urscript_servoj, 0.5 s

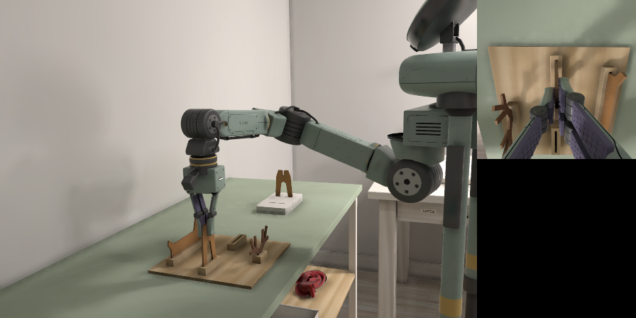R joints 2 110 -84 92 -70 95 -11, 587 381 110, 0 0 -100, 97 23 0, 3. Torso joints 571. Base. Camera -103 1152 452, 60 -78 -17, -80 -60 -4
servoj([0.0349, 1.9116, -1.4692, 1.6062, -1.2256, 1.6592, -0.1962])
rq_move(248)
set_torso([0.571])
set_base([0.000, 0.000, 0.0000])

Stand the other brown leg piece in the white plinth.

servoj([0.0308, 1.9440, -1.4396, 1.5723, -1.1945, 1.6969, -0.2059])
rq_move(255)
